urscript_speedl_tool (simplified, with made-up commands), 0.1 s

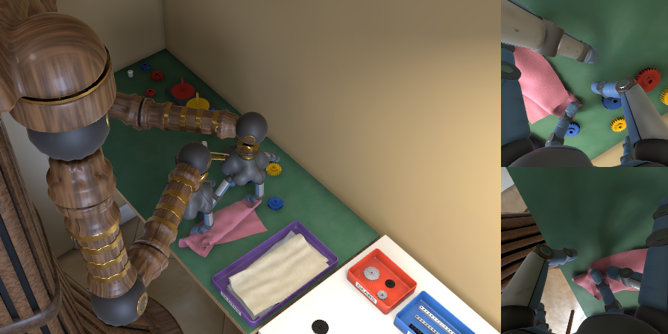R -136 1487 1096, -13 99 6, 88 14 -45, 43, tips 0 -32 179, 146 0 158, 0 31 179, -146 0 157. L 13 1488 1218, -9 99 11, -71 -14 69, 44, tips 0 32 179, 146 0 158, 0 -31 179, -146 0 157. Base. Camera 2297, 2 75 66, 100 -3 0

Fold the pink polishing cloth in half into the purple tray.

right: speedl(in_tool([0.000, 0.001, 0.006, 0.00, 0.00, 0.00]), a=5)
right: rq_move(199)
right: set_thumb([0.000, 0.000, 0.000])
right: set_index([0.000, 0.000, 0.000])
right: set_middle([0.000, 0.000, 0.000])
right: set_ring([0.000, 0.000, 0.000])
left: speedl(in_tool([0.000, 0.000, 0.000, 0.00, 0.00, 0.00]), a=5)
left: rq_move(198)
left: set_thumb([0.000, 0.000, 0.000])
left: set_index([0.000, 0.000, 0.000])
left: set_middle([0.000, 0.000, 0.000])
left: set_ring([0.000, 0.000, 0.000])
set_base([0.000, 0.000, 0.00])
